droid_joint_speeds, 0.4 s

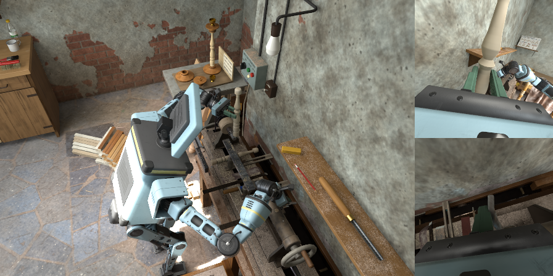R joints 98 62 -56 103 59 -80 42, 614 -391 1056, 64 -6 -76, -10 -100 0, 0. L joints 106 42 -48 123 63 -41 33, 497 39 1306, 55 -84 1, -84 -55 -1, 27. Torso joints 417. Base. Camera -53 -1105 2450, 22 65 -72, 94 -33 -1

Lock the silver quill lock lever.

[-0.03, 0.07, 0.04, -0.15, 0.08, 0.10, -0.20, 0.96, 0.01, -0.02, -0.01, -0.01, -0.01, -0.01, 0.00, 1.00, 0.000, 0.000, 0.001, 0.002]
